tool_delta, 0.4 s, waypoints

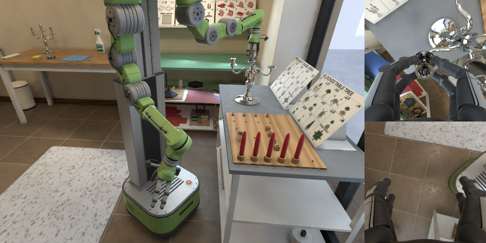R -110 703 652, -38 92 -13, -14 8 99, 126, tips 18 -74 147, 18 74 147, -18 74 147, -18 -74 147. L 498 365 1591, -1 100 -5, -59 -4 -80, 24, tips 18 20 147, 18 -20 146, -18 -20 146, -18 20 146. Base. Camera 1379, 0 49 87, 100 1 0

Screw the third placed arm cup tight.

R500500500500500500500t500500500i500500500m500500500r500500500 L500500500501500396497t500497500i500502500m500502500r500497500 B500500500
